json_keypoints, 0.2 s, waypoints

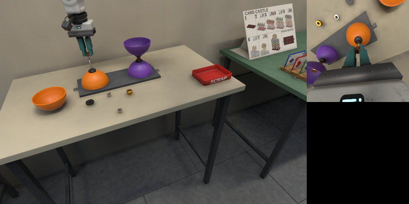R 821 332 161, 0 0 -100, 35 94 0, 16. Base. Camera 20 346 461, 74 -27 -61, -38 -93 -5
{"arm": {"points": [820.5, 331.9, 281.4, 814.3, 315.3, 161.4, 826.7, 348.7, 161.4]}, "base": [0.0, 0.0, 0.000]}

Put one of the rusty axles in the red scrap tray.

{"arm": {"points": [814.5, 312.4, 318.7, 810.9, 303.8, 198.6, 818.1, 322.9, 198.7]}, "base": [-0.5, -0.6, 0.000]}
